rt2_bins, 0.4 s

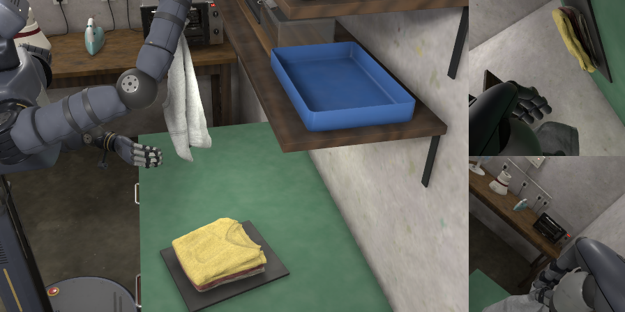R 503 41 1426, -3 30 -95, -9 95 30, 0, tips 14 37 125, 21 49 125, 7 50 126, -13 47 122, -28 49 109. L 410 10 983, 99 0 -17, -1 100 -8, 52, tips 15 -13 124, 21 -81 125, 4 -81 125, -13 -81 122, -28 -83 109. Base. Camera 387 -1309 1856, 17 81 -56, 98 -22 -2

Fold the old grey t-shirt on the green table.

0 128 128 129 128 128 128 255 128 128 128 128 128 128 128 128 128 128 128 128 128 128 128 128 119 128 141 117 128 116 128 128 128 128 128 128 128 128 128 128 128 128 128 128 128 128 128 128
